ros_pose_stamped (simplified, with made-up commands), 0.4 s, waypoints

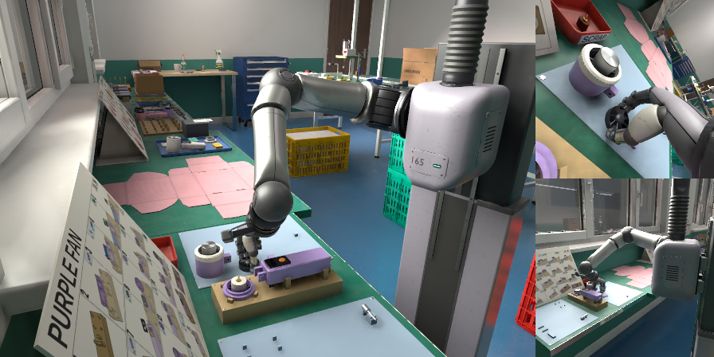R 480 -172 12, 0 0 -100, -29 -96 0, 39, tips 12 13 104, 20 64 105, 6 64 105, -8 34 55. Base. Camera 878 379 448, -59 -73 -35, -78 63 1
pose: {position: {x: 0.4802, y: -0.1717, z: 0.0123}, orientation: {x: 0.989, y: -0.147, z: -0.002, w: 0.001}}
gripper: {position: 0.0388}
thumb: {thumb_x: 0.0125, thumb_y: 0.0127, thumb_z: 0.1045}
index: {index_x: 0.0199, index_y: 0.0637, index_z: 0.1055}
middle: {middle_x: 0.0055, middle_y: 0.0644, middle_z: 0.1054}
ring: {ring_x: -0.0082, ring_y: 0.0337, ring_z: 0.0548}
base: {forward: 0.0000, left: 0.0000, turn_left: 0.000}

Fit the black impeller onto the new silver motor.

pose: {position: {x: 0.4809, y: -0.1719, z: 0.0408}, orientation: {x: 0.990, y: -0.144, z: -0.005, w: 0.001}}
gripper: {position: 0.0219}
thumb: {thumb_x: 0.0137, thumb_y: 0.0309, thumb_z: 0.1014}
index: {index_x: 0.0187, index_y: 0.0549, index_z: 0.1035}
middle: {middle_x: 0.0045, middle_y: 0.0554, middle_z: 0.1033}
ring: {ring_x: -0.0082, ring_y: 0.0338, ring_z: 0.0506}
base: {forward: 0.0000, left: -0.0001, turn_left: -0.001}
